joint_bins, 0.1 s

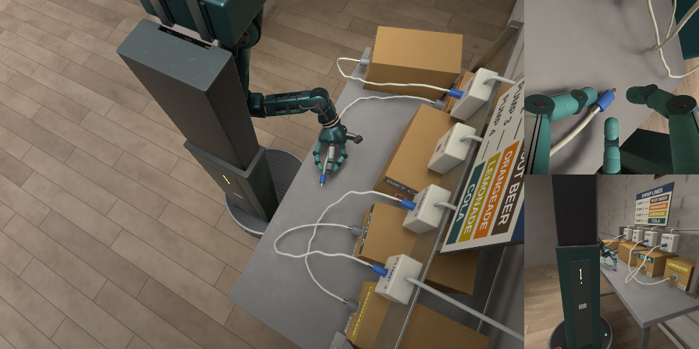R joints 64 -17 117 -30 -67 143, 36 -291 57, -74 -28 -61, -59 71 39, 38, tips 0 -27 152, 24 14 152, -24 14 153. Torso joints 716. Base. Camera -337 -364 1028, 24 26 -94, 50 -86 -11

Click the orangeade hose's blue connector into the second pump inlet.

128 128 128 128 128 128 66 128 128 128 128 128 128 128 128 128 128 128 128 128
